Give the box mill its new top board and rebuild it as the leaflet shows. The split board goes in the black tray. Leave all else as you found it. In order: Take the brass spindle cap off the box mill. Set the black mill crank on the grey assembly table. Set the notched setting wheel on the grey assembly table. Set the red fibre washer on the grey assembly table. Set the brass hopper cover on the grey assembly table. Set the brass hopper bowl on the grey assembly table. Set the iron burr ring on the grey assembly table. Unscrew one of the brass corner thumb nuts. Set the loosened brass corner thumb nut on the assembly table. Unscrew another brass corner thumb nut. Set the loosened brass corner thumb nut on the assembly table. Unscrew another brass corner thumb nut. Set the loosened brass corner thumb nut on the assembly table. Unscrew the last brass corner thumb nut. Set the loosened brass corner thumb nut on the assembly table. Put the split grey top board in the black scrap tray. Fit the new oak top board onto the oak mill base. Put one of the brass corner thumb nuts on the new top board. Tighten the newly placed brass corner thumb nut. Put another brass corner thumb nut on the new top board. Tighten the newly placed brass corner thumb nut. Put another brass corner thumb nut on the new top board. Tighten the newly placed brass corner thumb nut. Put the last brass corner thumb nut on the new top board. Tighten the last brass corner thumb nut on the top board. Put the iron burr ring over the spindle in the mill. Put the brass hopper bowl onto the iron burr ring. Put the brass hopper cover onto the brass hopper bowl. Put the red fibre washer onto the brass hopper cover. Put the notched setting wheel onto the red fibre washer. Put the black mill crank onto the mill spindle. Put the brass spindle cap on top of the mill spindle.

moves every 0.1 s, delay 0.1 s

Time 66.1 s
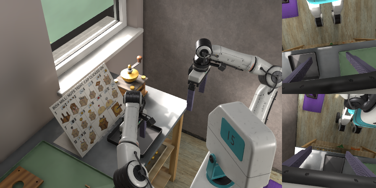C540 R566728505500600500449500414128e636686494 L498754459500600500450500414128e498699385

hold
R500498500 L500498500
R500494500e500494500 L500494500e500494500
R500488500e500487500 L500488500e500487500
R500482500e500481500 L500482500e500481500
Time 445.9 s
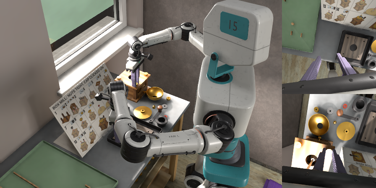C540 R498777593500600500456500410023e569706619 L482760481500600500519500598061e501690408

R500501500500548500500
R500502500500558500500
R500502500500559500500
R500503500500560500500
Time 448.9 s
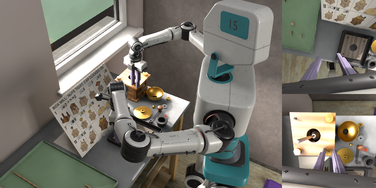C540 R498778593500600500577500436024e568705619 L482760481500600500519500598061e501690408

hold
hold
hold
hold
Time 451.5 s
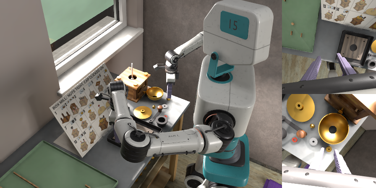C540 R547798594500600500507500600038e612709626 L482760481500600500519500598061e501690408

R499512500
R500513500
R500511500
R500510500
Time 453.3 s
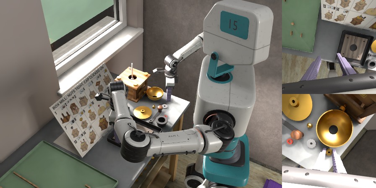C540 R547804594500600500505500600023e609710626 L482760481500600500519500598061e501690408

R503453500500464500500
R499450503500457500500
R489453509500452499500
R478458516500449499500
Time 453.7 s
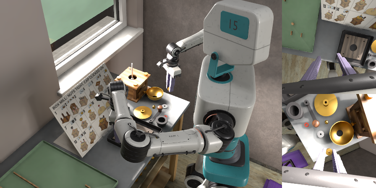C540 R547784595499600500450500587023e615707626 L482760481500600500519500598061e501690408

R467469522500450499500
R460479526501453500500e468495503 Le500500501
R456487528501457501500
R454490529501460501500
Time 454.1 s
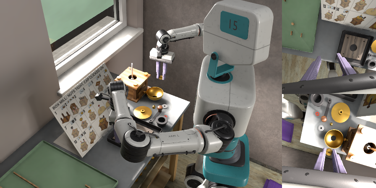C540 R535773603501600499408501539023e606706627 L482760481500600500519500598061e501690408

R455493529500461500500
R455493529501461501500
R454493529501461501500
R454494529501461501500e457494489
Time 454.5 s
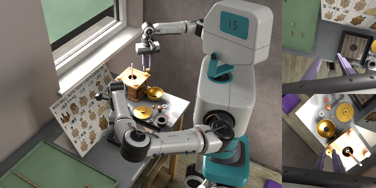C540 R515768616501600499402500481023e590704626 L482760481500600500519500598061e501690408

R455494528501461501500
R457493528501463501500
R464495523501470501500
R473498517501478501500
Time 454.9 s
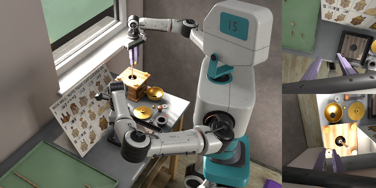C540 R494765629501600499431499427023e570702620 L482760481500600500519500598061e501690408

R486500510502487501500
hold
hold
R500501500
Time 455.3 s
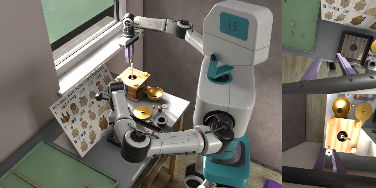C540 R489764633500600500444500417023e562701615 L482760481500600500519500598061e501690408

hold
hold
R501509500
R501516500
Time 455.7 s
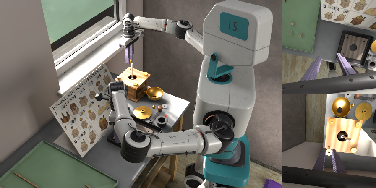C540 R489765633500600500444500417023e562701615 L482760481500600500519500598061e501690408

R500517500
R500514500
R500511500
R500508500
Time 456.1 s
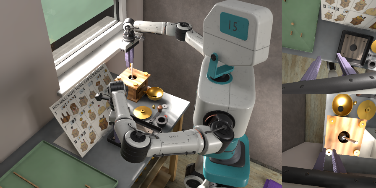C540 R489772633500600500444500417023e562704616 L482760481500600500519500598061e501690408

R500507500
R500508500
R500508500
R500507500
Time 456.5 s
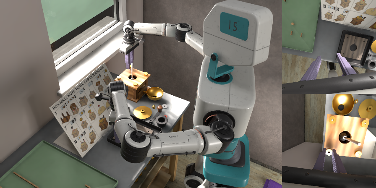C540 R489775632500600500444500417023e562706616 L482760481500600500519500598061e501690408

R500504500
hold
hold
R500502500499525500500
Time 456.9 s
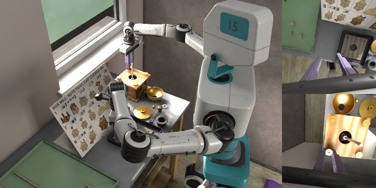C540 R489776633500600500444500417023e562706616 L482760481500600500519500598061e501690408

R500502500499550500500
R500502500500560500500
R500502500499561500500
R500502500499561500500
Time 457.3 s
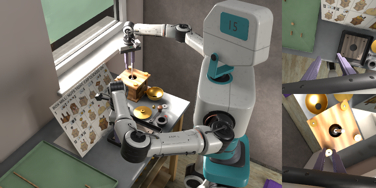C540 R489776633500600500404500472023e562707615 L482760481500600500519500598061e501690408

R500502500500560500500
R500502500500560500500e501497501
R500502500500561500500
R500502500500561500500
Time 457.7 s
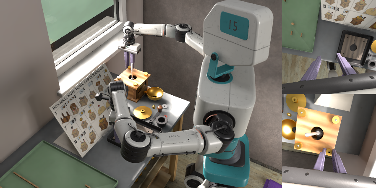C540 R489776633500600500419500558023e562706615 L482759481500600500519500598061e501690408

R500502500500560500500
R500502500500560500500
R500502500500560500500
R500502500500560500500
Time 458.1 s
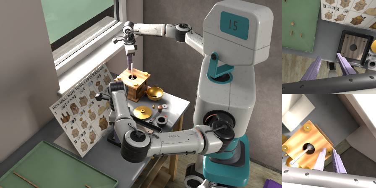C540 R489776633500600500495500600023e562706615 L482760481500600500519500598061e501690408

R500502500500561500500
R500501500500561500500
R500501500500560500500
R500501500500560500500e501498501
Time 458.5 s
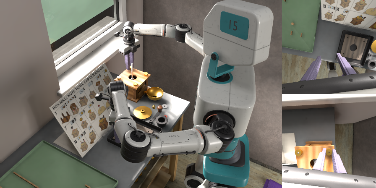C540 R489776633500600500575500566023e562706615 L482760481500600500519500598061e501690408

R500501500500560500500
R500501500500560500500
R500500500500560500500
R500500500500560500500
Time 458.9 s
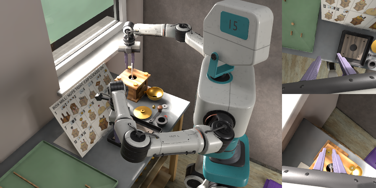C540 R489776633500600500598500482023e562706615 L482760481500600500519500598061e501690408

R500500500500560500500
R500500500500560500500
R500500500500556500510
R500500500500535500508e501497501
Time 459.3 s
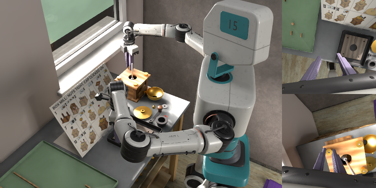C540 R489776633500600500548500412023e562706615 L482760481500600500519500598061e501690408

R500500500500513500500
hold
hold
hold
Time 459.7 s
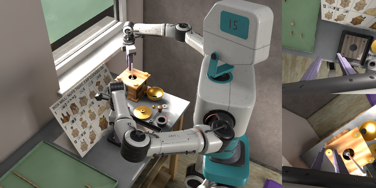C540 R489776633500600500529500404031e562705615 L482760481500600500519500598061e501689408

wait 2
R500500500500475500500
R500500500500450500500
R500500500500441500500
R500500500500440500500
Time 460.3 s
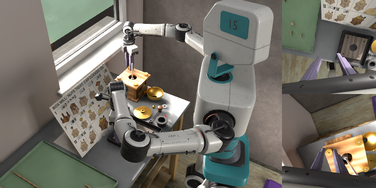C540 R489776633500600500561500421031e562706615 L482760481500600500519500598061e501689408

R500500500500440500500
R500500500500440500500
R500500501500440500500
R500500501500440500500
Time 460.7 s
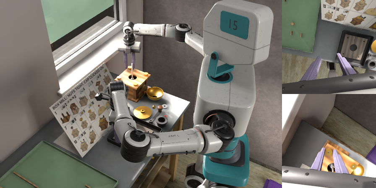C540 R489776632500600500600500498031e562706615 L482760481500600500519500598061e501689408

R500500500500440501500
R500500500500440501500
R500500500500440500500
R500500500500440500500
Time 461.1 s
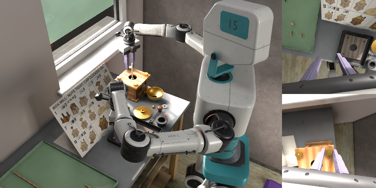C540 R489776633500600500564500577031e563707616 L482760481500600500519500598061e501689408

R500500500500440500500e499497500 Le500500501
R500500500500440500500 Le500503499
R499499500500440500500
R500500500500440500500
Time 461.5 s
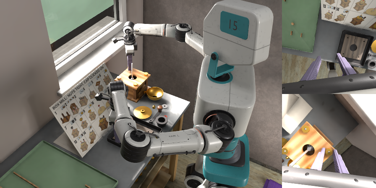C540 R489776633500600500479500598031e562706616 L482760481500600500519500598061e501690408

R500500500500440500500
R501500500500440500500
R500500500500440500500
R500500500500440500500
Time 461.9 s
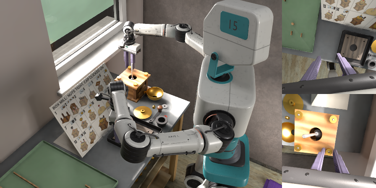C540 R489776633500600500411500545031e562706616 L482760481500600500519500598061e501690408

R500500500500440500500
R500500500500440500500
R500500500500440500500
R500500500500444500469
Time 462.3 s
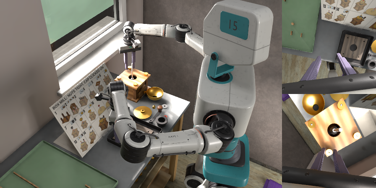C540 R489776633500600500409500458031e562707615 L482760481500600500519500598061e501690408

R500500500500465500500
R500500500500487500500
hold
hold
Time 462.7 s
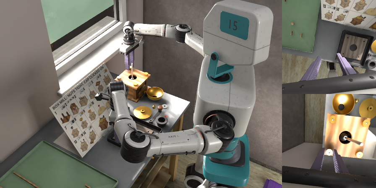C540 R489776633500600500444500417025e562707615 L482760481500600500519500598061e501690408

hold
hold
hold
R500500500500525500500
R500501500500550500500e501497501
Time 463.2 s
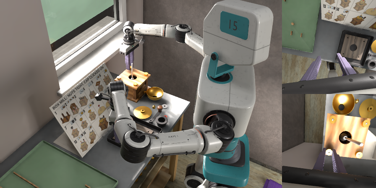C540 R489776633500600500440500420023e562707615 L482760481500600500519500598061e501690408

R500501500500560500500
R500501500500560500500
R500501500500560500500
R500501500500560500500
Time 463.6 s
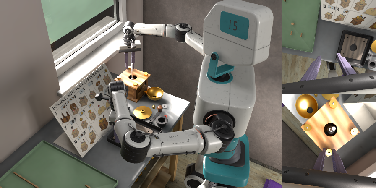C540 R489776633500600500401500484023e562706616 L482760481500600500519500598061e501690408

R500501500500560500500
R500501500500560500500
R500501500500560500500
R500501500500560500500
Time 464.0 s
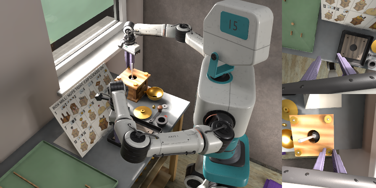C540 R489776633500600500434500575023e562707616 L482760481500600500519500598061e501690408

R500501500499560500500e499498500
R500501500499560500500
R500501500500560500500
R500501500500560500500
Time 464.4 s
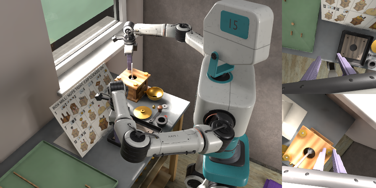C540 R489776633500600500517500598023e562706616 L482760481500600500519500598061e501690408

R500501500500560500500
R500501500500560500500
R500501500499560500500
R500501500499560500500
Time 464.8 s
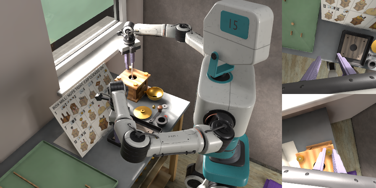C540 R489776633500600500588500548023e562706616 L482760481500600500519500598061e501690408

R500501500500561500500e499497500 Le500500501
R500501500500561500500
R500501500500560500500
R500501500500560500500
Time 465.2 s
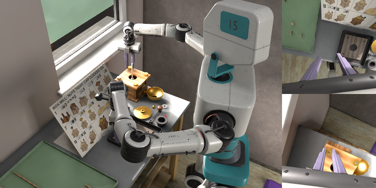C540 R489776633500600500592500460023e562706615 L482760481500600500519500598061e501690408

R500501500500560500500
R500501500500556500510
R500501500500535500508
hold
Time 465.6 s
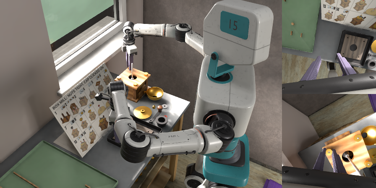C540 R489776633500600500533500406023e562706615 L482760481500600500519500598061e501690408

R500501500500502500500
hold
hold
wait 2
R500499500500475500500
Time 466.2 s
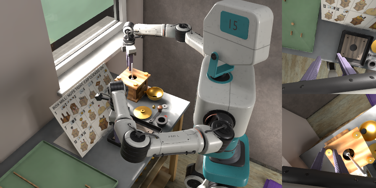C540 R489777633500600500528500404031e562706615 L482760481500600500519500598061e501690408

R500499500500450500500
R500500500500441500500
R500500500500440500500
R500500500500440500500
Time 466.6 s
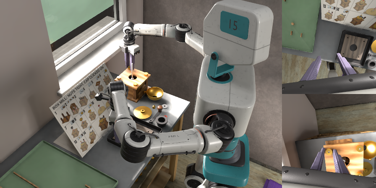C540 R489776632500600500577500436031e562706615 L482760481500600500519500598061e501690408

R500500500500440500500
R500500500500440500500e500497500 Le500501500
R499500500500440500500
R499499500500440500500
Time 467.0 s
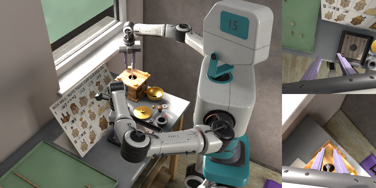C540 R489777633500600500598500520031e562706615 L482760481500600500519500598061e501690408

R500500500500440500500
R501500500500440500500
R501500500500440500500
R500500500500440500500
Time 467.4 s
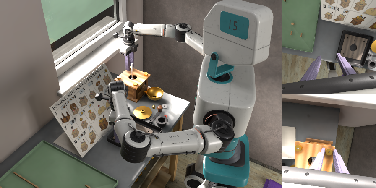C540 R489776633500600500545499589031e562706615 L482760481500600500519500598061e501690408

R500500501500440500500
R500500501500440500500
R500500500500440500500
R500500500500440500500
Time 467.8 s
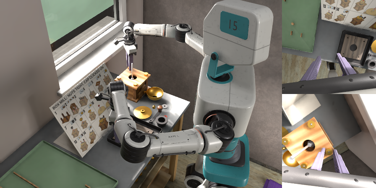C540 R489776633500600501458500591031e562706616 L482760481500600500519500598061e501690408

R500500500500440500500
R500500500500440500500
R500500500500440500500
R500500500500440500500e499497499 Le500500500
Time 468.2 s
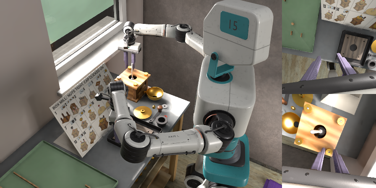C540 R489776633500600500403500524031e563707616 L482760481500600500519500598061e501690408

R500500500500440500500
R499499500500440500500
R500500500500444500469
R500500500500465500500
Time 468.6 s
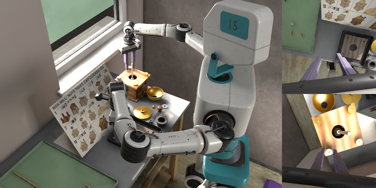C540 R489776633500600500421500439031e562706616 L482760481500600500519500598061e501690408

R500500500500487500500
hold
hold
hold
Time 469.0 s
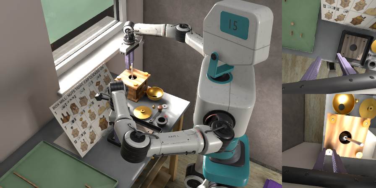C540 R489776633500600499444499417024e562706616 L482760481500600500519500598061e501690408

R500500500500525500500
R500500500500550500500
R500500500500560500500
R500500500500560499500
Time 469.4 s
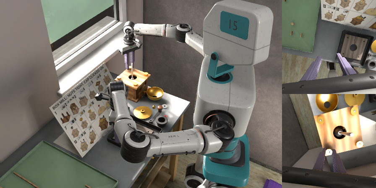C540 R489776633499600500412499452024e563707616 L482760481500600500519500598061e501690408

R500500500500560499500
R500500500500560500500
R500500500500560500500e499496500 Le500500500
R500500500500560500500
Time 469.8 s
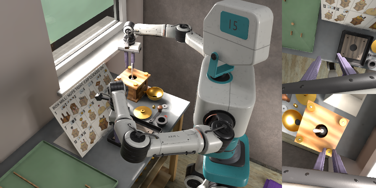C540 R489776633500600500408500539024e563707616 L482760481500600500519500598061e501690408

R499500500500560500500
R499500500500560500500
R499500500500560500500
R500500500499560500500
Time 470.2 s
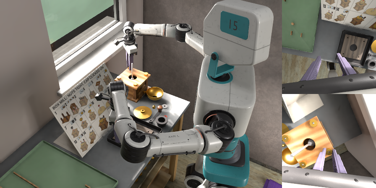C540 R489776633500600501473500596024e562706616 L482760481500600500519500598061e501690408

R499500500499560500500
R499500500500560500500
R499500500500560500500
R499500500500560500500
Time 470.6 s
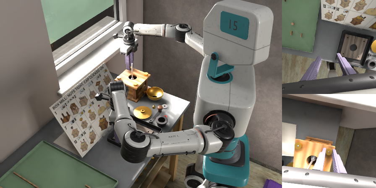C540 R489776633501600500558500581024e562706615 L482760481500600500519500598061e501690408

R500500500500560500500
R500500500500561500500e500497501
R500500500500561500500
R500500500500560500500
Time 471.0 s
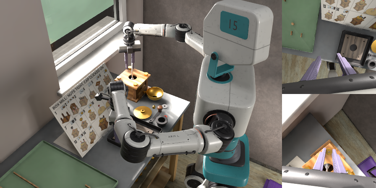C540 R489776633500600500600500504024e562706615 L482760481500600500519500598061e501690408

R500500500500560500500
R500500500500560500500
R500500500500560500500
R500500500500556500510
